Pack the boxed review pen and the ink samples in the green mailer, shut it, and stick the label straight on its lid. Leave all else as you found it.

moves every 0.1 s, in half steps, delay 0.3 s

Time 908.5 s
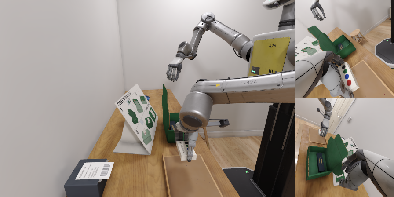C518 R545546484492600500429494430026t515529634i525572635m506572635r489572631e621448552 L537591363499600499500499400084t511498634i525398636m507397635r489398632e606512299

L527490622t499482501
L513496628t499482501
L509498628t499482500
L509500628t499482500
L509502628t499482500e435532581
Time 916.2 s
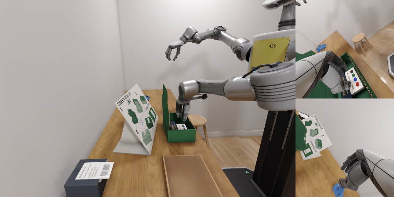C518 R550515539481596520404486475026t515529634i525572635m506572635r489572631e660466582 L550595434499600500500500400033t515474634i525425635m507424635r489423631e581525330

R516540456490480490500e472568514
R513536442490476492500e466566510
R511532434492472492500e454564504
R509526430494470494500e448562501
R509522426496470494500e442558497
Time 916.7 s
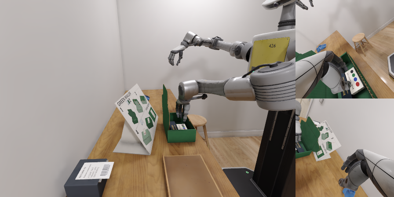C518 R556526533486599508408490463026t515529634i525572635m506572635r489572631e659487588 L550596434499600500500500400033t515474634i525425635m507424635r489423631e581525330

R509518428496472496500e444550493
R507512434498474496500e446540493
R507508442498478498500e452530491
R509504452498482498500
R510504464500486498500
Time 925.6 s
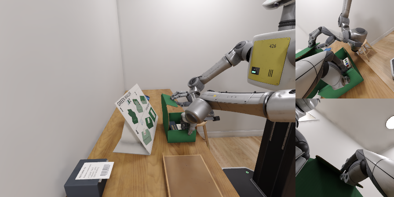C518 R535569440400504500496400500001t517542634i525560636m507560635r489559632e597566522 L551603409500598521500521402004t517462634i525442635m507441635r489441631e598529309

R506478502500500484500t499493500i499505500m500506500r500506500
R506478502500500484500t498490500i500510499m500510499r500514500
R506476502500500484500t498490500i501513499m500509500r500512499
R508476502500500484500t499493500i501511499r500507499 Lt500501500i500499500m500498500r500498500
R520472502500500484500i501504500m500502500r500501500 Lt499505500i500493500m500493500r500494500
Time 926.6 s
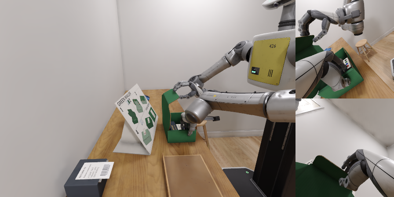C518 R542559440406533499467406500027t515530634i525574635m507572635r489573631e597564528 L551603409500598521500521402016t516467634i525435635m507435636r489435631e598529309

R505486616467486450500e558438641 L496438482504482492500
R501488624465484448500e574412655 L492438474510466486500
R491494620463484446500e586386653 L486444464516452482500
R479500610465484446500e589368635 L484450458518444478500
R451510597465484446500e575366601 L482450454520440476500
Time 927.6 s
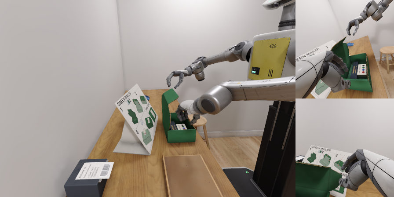C518 R540558482462579453408466517026t515530634i525572636m507572635r489572631e625526579 L546579397505592539556530422026t515471634i525429635m507428636r489428632e612513295

R486506492 L466452476520438476500
L464458482520438478500
L460472498518440478500
R500500500500500500500 L460488514518442478500
L466498520514454482500
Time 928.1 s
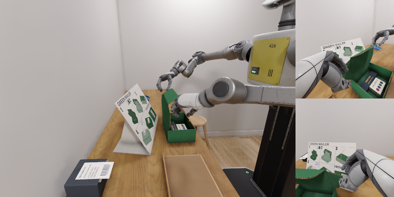C518 R527562482487576436401495514026t515530634i525572636m507572635r489572631e619517578 L537566390500583555592521467026t515471634i525429635m507428636r489428632e623523291

L476502518508468490500
L490502510504484496500
L500500504
hold
hold
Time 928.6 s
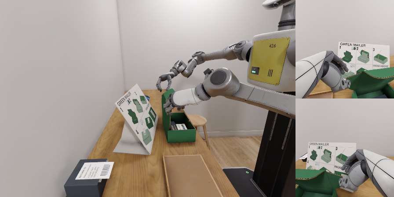C518 R527563482487576436401495514026t515530634i525572636m507572635r489572631e618517577 L527562392488576563599506512026t515471634i525429635m507428636r489428632e620541298

R498504494 L498506504500500498500
R494510488500498498500 L494514510500498496500
R488520480502498494500 L492524516498498494500
R486526474502498494500 L490530522498498494500
R490526472 L492530524
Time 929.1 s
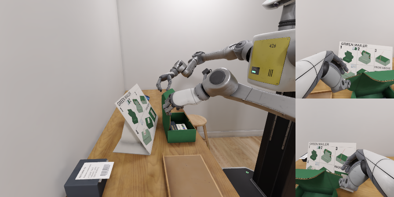C518 R527563482487576436401495514026t515530634i525572636m507572635r489572631e618518577 L527563393487576564599505514026t515471634i525429635m507428636r489428632e619542300

R496528474 L496528524
R500526476 L500526524
R500524478500500500500t500501500i500497499m500499500r500498500 L500524522t500499500i500502500m500502500r500502500
R500520482t501504500i500494499m500496500r500495500 L500516516t501495500i500505500m500506500r500506500
R500514488i500495500r500495500 L500510508i500505500
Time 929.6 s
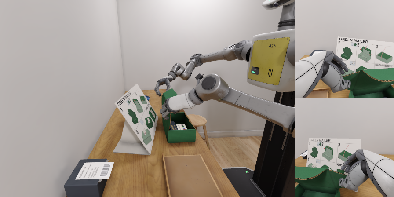C518 R524570476491577436401498513026t515530634i525572636m507572635r489572631e612523572 L524570398489577563599501516026t515471634i525429635m507428636r489428632e615548305

Ri500496500m500496500r500495500 Li500505500m500506500r500506500
R502500498t500503500i500496500m500496500r500495500 Lt501497501i500505500m500506500r500506500
Rt500503500i500495500m500496500r500495500 L502498500t500497501i500505500m500506500r500506500
Rt500503500m500495500r500495500 Lt501496500i500506500m500506500r500506500
Rt500503500i500496500m500495500r500494500 Lt501494500i500506500m500506500r500506500
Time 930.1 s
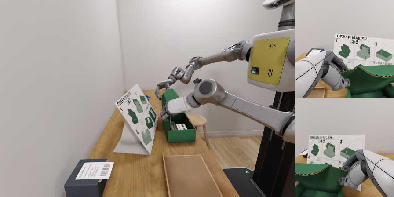C518 R523575472491577436401499513018t516534634i525566635m507568635r489567631e610528570 L524575402489577563599501516016t516466634i525434636m507434636r489434632e614552309

Rt501503500i500495500m500495500r500494500 Lt501494500i500506500m500505500r500506499
Rt501503500i500495500m500495500r500494500 Lt501495500i500505500r500500499
Rt501503500i500495500m500495500r500500499 Lt500495498i499502499m500502499r500502499
R506498500500506500500t501504500m500495500r500501499e498502498 L506498502502494500500t501489495i499505497m499503497e498502504
R510498498500514500500t500503499i500498499m500500499r500498499 L508498502502486500500t502483493i498507496m499506496r500503499e502514508
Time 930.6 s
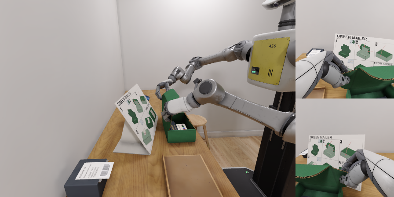C518 R523575472491577436401498513007t516538634i525560635m507561635r489559632e610528569 L524575402489577563599501516002t517461635i525442636m507443636r489442632e614552309

R514498498498524500500t501509496i499495497m500499498r500498499 L514498502500476500500t501483494r500503499
R518498496498532500500t501515494i498492496m499497497 L518498504500468500500t501484494
R520498496498538500500t501515494i498493497r500497499 L520498504502462500500t501484494
R520498496500540502500t501515495r500497499 L520498504502460502500t501484494
R520498492500540502500t501514496e486544468 L518498506502460502500t501484494r500504498
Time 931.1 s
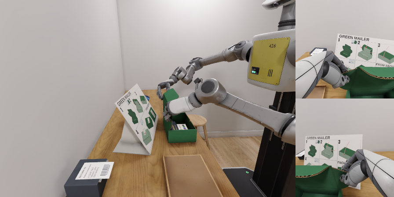C518 R524575472485577437402499522001t517540634i525555635m507558635r489559632e611531569 L525575402483577562597501525000t517459634i524445635m506444635r488442631e615555310

R518498490498540502500t501514496r500495498 L518498508502460502500t501484494
R518500488498538502500t501514496 L518500512502460502500t501484495
R520502486498540502500t501514495 L520500514502460502500t500485495e485538566
R520500484498540502500t500514495 L518500516500460502500t500485494r501503499e483534566
R520502484498538502500t500513495 L518502516500460502500t500485494e483532570
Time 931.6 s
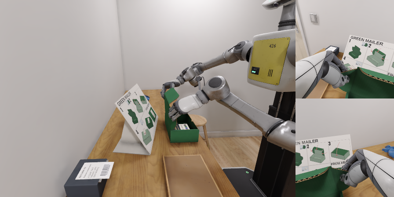C518 R528574471464576446416498554000t517541634i524555635m506558634r489560632e610543563 L529574403462575554583502556000t517459634i524445635m506443635r488441631e616568321

R520502482498536504500t500513495 L520502518502464504500t500485494
R522504480498532506500t500513495 L524504520502470508500t500486495
R524506478498526508500t500513495m500497499 L526506522502476510500t500486495i499508497
R526508476498520510500t500512495i498491496 L526508522502482510500t499486495
R526512476498514512500t499512495r500498499e510546456 L526512522502488512500t499487495i498510496
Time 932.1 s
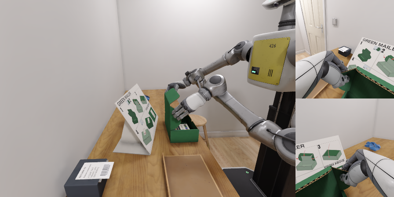C518 R532575469446574460438497579000t517542633i524556635m506557634r489559631e605555550 L532575405444574538559503581000t517458634i524444635m506444635r489442631e614577338

R526514478498510514500t499512496e520548464 L526514522500492514500t499487495i498510496e522524526
R526518480500506516500t499511496e530548472 L526518520500496516500t499487495i498510496m500505498e536530524
R524522484500502518500t499511496i499490496r500501501e540550480 L526522516500498516500t499487495e544528512
R524526488500500520500t499511496i499489496m500499500e552550485 L526528512500500518500t499487496
R522530492500498520500t498511496e556548491 L522530510500502520500t498488496e546520492
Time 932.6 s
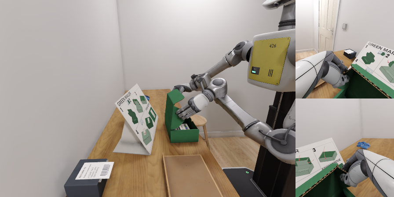C518 R538576465432567469453494588000t517543633i524558636m506557634r489555630e606566538 L538576409431566529545507589000t517458633i525441636m506444635r489444630e617583347

R520532494500498520500t498511496r500499500e554540497 L520532506500504518500t498488496e550522493
R518532494500496518500t498510496e548532501 L518536506498504516500t498488496e550520493
R516532494500496516500t498510496e548528501 L516534504498504514500t498488496e542512490
R516532496502496514500t498510496r500499500e552528499 L516536504498504514500t498488496e532506484
R516534498502496512500t498511496e550526499 L514536502498504512500t498488495
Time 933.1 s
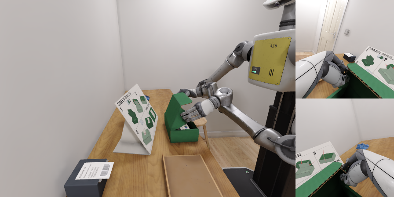C518 R544581464421554471457486589000t517543633i525560636m506557634r489556631e619578536 L545581410420553528541514590000t517457634i525439636m507444635r489444630e629590347

R514534498502496512500t498511496m500498499e544522502 L512536502498504512500t498487495m500504498
R510534498500496512500t498512496r500499500e544520498 L510536500500504510500t498486495
R510534498500498510500t498512495i497488495e548522493 L510536500500502510500t498487496i498511496m500503499
R508530500502498508500t498513496e538516494 L508530500498502508500t499494498i499505498m500501499
R506524500502498506500t498513496i497487495r500499500 L506524500498502504500t500499500i500499500m499500500
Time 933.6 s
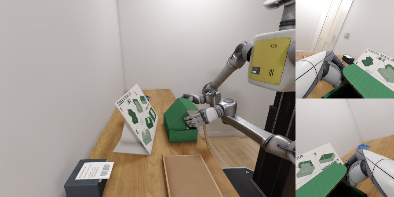C518 R548587464415543470458480589000t517541633i525559636m506555634r489555631e631585536 L549587410414542528540521589000t517459634i525440636m507445635r489444630e637592344

R504518500502498504500t498513496 L502516500t500501500m500499500r500499500
Rt498513495 L500508500500502500500
Rt498513495r500499500 Lt500501500i500500499m500498500r500498500
Rt498513495 Lt500501500i500499500m500497500r500497500
Rt498513496 Lt499505499i500494499m500493500r500493500
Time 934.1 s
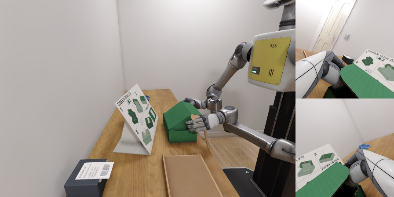C518 R550593464412535469459476588000t517541634i524559636m506554633r489553631e639588535 L551593410411536529539524589003t517460634i525438636m507444635r489444630e640592342

Rt498513496r500499500 Lt499507499i499494499m500491500r500492501
Rt498513496 Lt499505499i499496499r500493501
Rt498513495 Lt500503500i500499500
Rt498513495r500499499 Lt500501501i500501501
Rt498513495 L508498500
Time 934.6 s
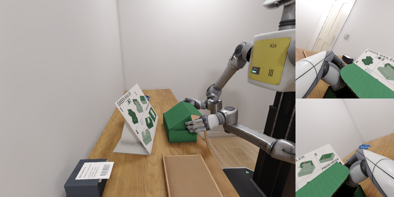C518 R550593464412535469459476588000t517541634i524559636m506554633r489552631e640588535 L550594410412536530539524589013t516465634i525434635m507438635r489438630e640592342

Rt498513496 L518496498i500501500
Rt498513496 L534492496
Rt498513496 L550488493t500498500
Rt498513495 L550488477t500497500e532498474
Rt497513495 L538492454t500499500i500499500m500499500r500498500e529486452
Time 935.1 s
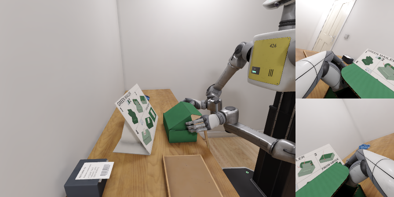C518 R550593464412535469459476588000t517540634i524559636m506554633r489551630e640588535 L552593410412536530539524589018t515468634i525433636m507434635r489434631e642592341

Rt497513495 L519486442496504496500t499503500i500495500m500495500r500495500e519474436
Rt497513495i498487495 L507476446492510488500e507466432
Rt497513495 L498460460488516480500i500497500m500497500e487460436
Rt497513496 L490446476484522474500e469456444
Rt497513496 L486440488482526470500t500503500i500498500m500497500r500497500e451456453
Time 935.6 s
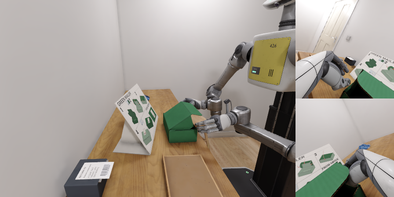C518 R550593464412535469459476588000t517540634i524559636m506554633r489551630e639588535 L562591402412538530541524588018t516467634i525432635m507432635r489432631e649590332

Rt497513496 L486440496480528470500t499506500i500494500m500494500r500494500e440454461
Rt497513495 L484442506480528470500t499509500i500491500m500491501r500491500e428454475
Rt497513495 L482446516480526470500t498510500i500489500m500490501r500489500e414454493
Rt497513495 L480450526480526468500t498511499i500489500m500489500r500489500e404454505
Rt497513495 L478450532480526468500t498511500i500489500m500489500r500489500e402458519
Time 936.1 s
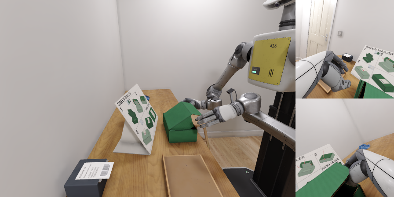C518 R550593464412535469459476588000t517540634i524559636m506554633r489551630e640588535 L560579396431561539563524574029t515472634i525427635m507427635r489426631e640579318

Rt497512496 L478458538480528468500t498511500i500489500m500489500r500489500e406464531
Rt497512496i498488495 L480470544480528468500t498511500i500490500m500489500r500490500e408462537
Rt498506498i499494498 L483482550480526470500e412460541
Rt500500499i500501500 L483492554480526470500e418460545
Rt500499500m500501500r500501500 L485498556482528468500e425462549
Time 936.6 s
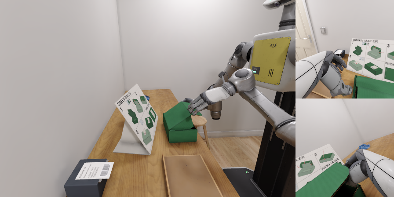C518 R550593464412535469459476588000t517540634i524559636m506554633r489551630e640588535 L555568403461583539584514552062t512488634i525410636m507410636r489409631e617568320

Ri500501500 L485500558482528468500e429460553
Rt500499500m500502500r500502500 L485500558482528470500e429446549
Rt500499500i500501500m500503500r500503500 L483500558480526470500e424422541
Rt499495500i500505500m500506501r500506500 L487506556482526470500e426408535
R502500500i500507499m500508501r500514502 L491514554482528468500i500499500r500499500e434406535
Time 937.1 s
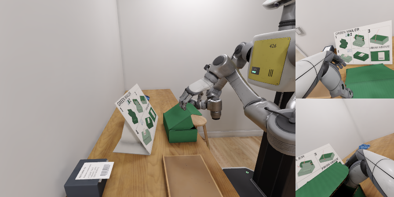C518 R550593464412536469459476588003t517538634i524561636m506555633r489552630e640588535 L552567417496596529596496529076t511495634i525403636m507403635r489403631e596558332

R516496502t500497500i500506498m500507501r500513501 L494524548482526470500e448422537
R534492504t500501500i500502499m500505501r500510501 L494530544484522474500t500501500i500499500m500499500r500499500e458436542
R548490511t500501500i500499500r500503501 L498534534490516482500e474464536
R550488521500500500500t500499501i500500501m500503501r500503501 L500534520496510490500e490492522
R534488542502496500500t499496500i500502500m500505500r500503501 L502526508
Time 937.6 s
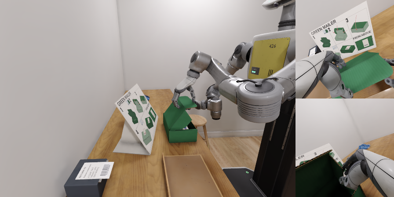C518 R551593465412536469459476588015t516534634i524567635m506563634r489564631e640589535 L550570430527596508596472508076t511495634i525403636m507403635r489402631e579536343

R513488566506492502500t500499500i501500500m500501500r500501500e517456580 L502514500500500500500
R483476578514474504500t500497500i500503500m500503500r500503500e493414618 Lm500501500
R455458576528452508500e475370642 L502502500
R429450559538436510500t499496500i500504500m500505500r500504500e481362628 Lm499501500
R412452535542430510500t499494500i500506500m500507500r500506500e491384592
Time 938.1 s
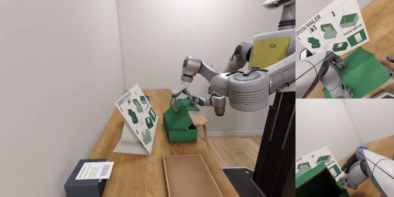C518 R560591473413537467456474586020t516532634i525569635m506569635r489569631e647584546 L550577435536593500593464502078t511496634i525402636m507401635r489402631e575532349

R412464513540432510500t499491500i500509500m500509500r500509500e489424550
R418474499536438508500t498490500i500511500m500510500r500511500e478460520
R424482487530444508500t499492500m500508500e472498492
R440482471524454506500e499580442
R462498482518472502500e539648392
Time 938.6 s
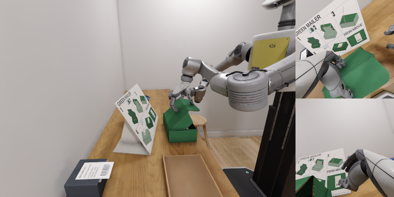C518 R542581485435546439425449542034t514526634i525576635m506576635r489576631e644556573 L549577435536593500593464502078t511496634i525402636m506402635r489402631e575532349

R480508498514484500500e537626398
R486506498512488502500 Lm500500501
R482500486510486504500
R480502482508484502500
R480500480510484502500 Lm501501500
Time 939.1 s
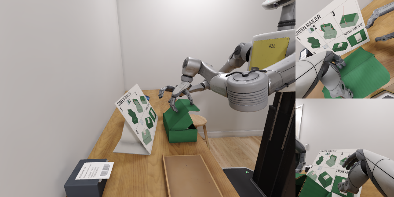C518 R530580481456557431419442503049t513518634i525583635m506584635r489584631e646574558 L549577435536593500593464502078t511497634i525402636m506402635r489402631e575533348

R482498480510484502500
R478500474514478504500
R459506450524458506500
R445514423536438508500
R453520404544428510500
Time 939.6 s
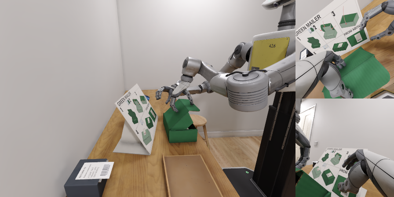C518 R525581477465563430421440486049t513518634i525583635m506584635r489584631e639578551 L549577435536593500593464502078t511497634i525402636m506402636r489402631e575532349

R473528398546428510500
R493532398544428510500
R505532402542432508500 Lt500499500
R507526422534448508500
R505516446524466506500
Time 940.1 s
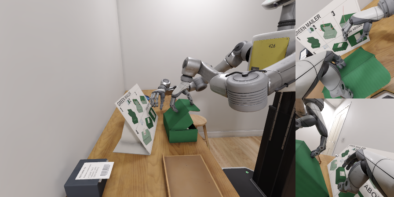C518 R515587458495581442447448432050t513518634i525584635m506584635r489584631e607568538 L549577435536593500593464502078t511497634i525402636m507402635r489402631e575533349

R506508474512482502500
R504500492 Lm499500500
hold
hold
hold
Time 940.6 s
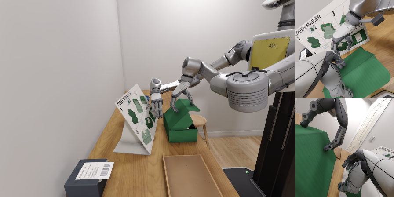C518 R517594442510593466484467407050t513518634i525584635m506584635r489584631e588555522 L549577435536593500593464502078t511496634i525402636m507402636r489402631e575533349

hold
hold
L502500498m500500499
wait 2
R502500498 L504498498m500501501
R506512496 L502498498
R510526492 Lt500499500
R514538488 L502498498502500500500t500497500i500502500m500501500
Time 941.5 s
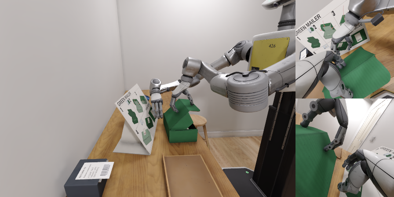C518 R517594442510593466484468407050t513518634i525584635m506584635r489584631e588555521 L549577435536593500593464502078t511496634i525402636m506402635r489402631e576533348

R518542488 Lt500492500i500504500m500502500r500501500
R522532490e514524488 L504500500500500504500t500488500i499507500m500504499
R520514494 L508504500500500510500t500487500i499507500m500505500r500502500
R514502498 L512510500500500520500t500494500i500504500r500507500
L516518498498498526500t500497500i500503500m500504500r500507500
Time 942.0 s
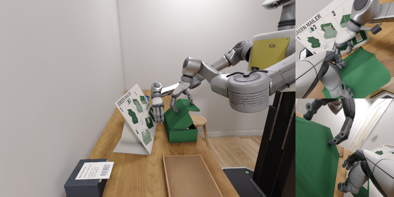C518 R519602440510593466484468407050t513518634i525584635m506584635r489584631e590559520 L549577435536593501593464502075t511494634i525404635m506402635r489402631e576533348

L518520500498498530500t499500500i500501500m500502500r500504500
R502498500 L518520500498500530500t499502500
L514520500500500532500t499503500i500498500r500498500
L512518498500500532500t500501500i501501500m500502500r500501500
L508518498498500530500t500497500i500502500m500501500r500504500
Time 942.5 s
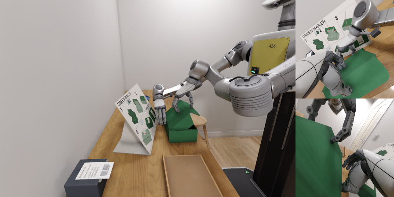C518 R521604439510593466484467407050t513518634i525584635m506584635r489584631e592561520 L551580435519598501598481503061t512487634i524410635m506408635r489409631e577536347

Rt500499499 L506516498498500530500t501491500i500505500m500502500r500506500
L504514498500500528500t501491500e506512502
L502512498500500526500t500492500
L498512498498500524500t500493499i500502500m500502500r500502500
L500512498498500524500t500494499i500502500
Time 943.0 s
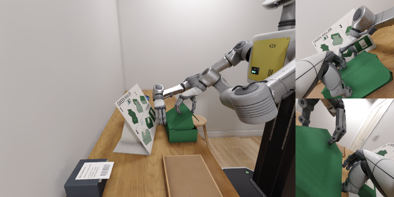C518 R521604439510593466484467407049t513518634i525584635m506584635r489584631e592561520 L552584435492600500600508503062t512489634i525411635m506409635r489412631e580542347

L502514498500500524500t500495500
Rt500500501 L506518498500500524500t500496500
Rt500501501 L508522498498500524500t500496500
L510524500498500524500t500496500e508520510
L512524500500500520500t500496500e506516510
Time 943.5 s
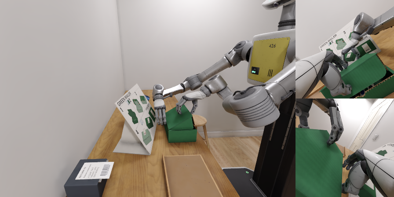C518 R521604439510593466484467407050t513517633i525584635m506584635r489584631e592561520 L552587434471596500596529502054t513483634i525415636m506412635r489415631e582546347

L512522500t500493500i500504500m500504500r500503500
Rt500502500 L510516498500498492500t500494499r500504500
L508510500500498474500t500494499i500506499
L508506500500500466500t500494499i500505499r500501500
L508506500502500464500t500495499r500501500e496486488
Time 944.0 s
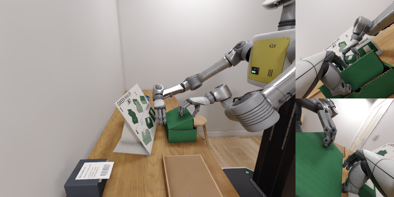C518 R521604439510593466484467407051t513517634i525584635m506584635r489584631e592561520 L554592434455590499590545502053t513482634i525414636m506412635r489416631e584551349

L508506498502500464500t500496500i500504500m500504500r499501500e494482488
L506504498502500464500t500499500i500501500r499497500
L504506500502500462500t499501500
Rt500499500 L502508500502500464500t499506501i500496501m500501500
L500510498500500472500
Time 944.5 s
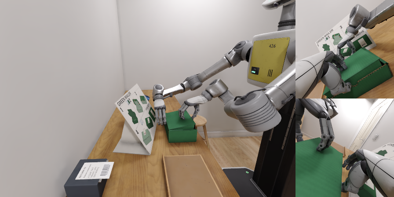C518 R521604439510593466484468407049t513518634i525584635m506584635r489584631e592561520 L556595434482598500598518503045t514477633i525418635m506414635r489419632e583549347

L500510498500500480500
Li500499500
hold
hold
L502490498i500499500
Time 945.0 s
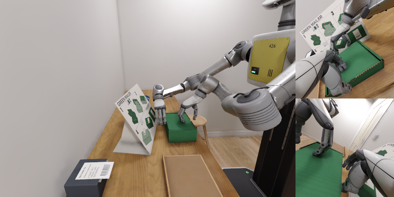C518 R521604439510593466484468407050t513518634i525584635m506584635r489584631e592561520 L558597434509600500600491503050t513482634i525416636m506416636r488416631e583547346

L502474492500500500500t500497500i500502500m500502500r500502500e494482492
R502494500 L500452476500500508500t500498500i500501500m500501500r500504500e494470476
R502490500 L500440456500502518500t500493499i500504499m500502499r500506500
R500474500 L497440426500502532500t500498500i500502500m500502500r500501500
R498456502 L491448404498502544500t501496500i500505500m500505500r500503500
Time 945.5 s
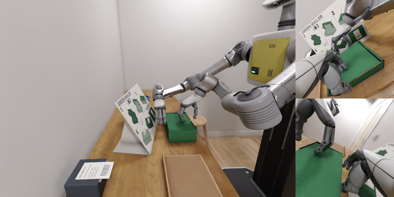C518 R521604439510593466484467407050t513518634i525584635m506584635r489584631e592561520 L557593433510600500599490503048t513481634i525416636m506417636r488416632e582546345

R496444504 L483460388498500546500t501495500i500507500m500508500r500505500e551470393
R498442508t500502500i500498500m500499500r500498500 L471470386498500542500t501496500i500510500m500510500e561466389
R502446520504498502500t501505500i500495500m500495500r500495500 L453482386498500534500t501496500i500505500m500505500r500505500e569462391
R508452530506496506500t501507500i500494500m500494500r500493500 L437490389498500528500t501496500i500504500m500505500r500505500e571458399
R512456542506494506500t501509500i500492500m500491500r500491500 L431494387500500526500i500503500e571452413
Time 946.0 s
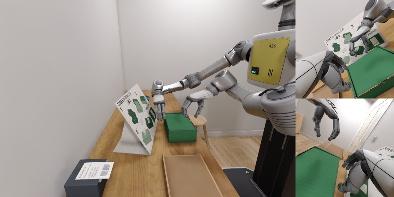C518 R520595440510594466484468407050t513518634i525584635m506584635r489584631e590558522 L553580411477597500597523502035t514475634i525423635m506423635r488423632e589538326

R517462548508492506500t501505500i500495500m500495500r500495500 L429494389500500524500t500499500i500501500m500501500e567456427
R519462550508492506500t501504500i500495500m500495500r500495500 L427498391500500524500t500495499i500504500m500501500e563464439
R521466548508492506500t501504500i500495500m500495500r500495500 L423500397500500524500t500499500i500501500e552478457
R528472546508492506500t501504500i500495500r500495500 L411508411500500522500t500498500e528492480
R534478546510492506500t501505500i500495500m500495500r500495500 L395518427500502520500t500493499i499504499m500503500e504514502
